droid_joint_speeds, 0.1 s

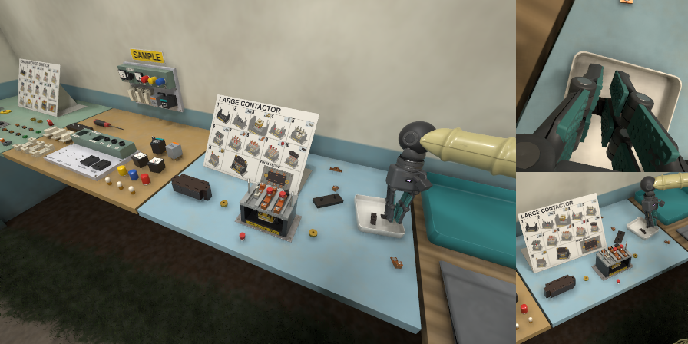R joints 106 45 69 99 -67 -92 -133, 707 -225 61, -31 -2 -95, -4 100 0, 11. Torso joints 566. Base. Camera 134 25 579, 76 23 -60, 29 -96 0

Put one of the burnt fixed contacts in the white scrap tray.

[-0.05, -0.02, -0.04, -0.02, -0.04, 0.07, -0.01, 0.93, 0.001, 0.000, 0.000, 0.00]
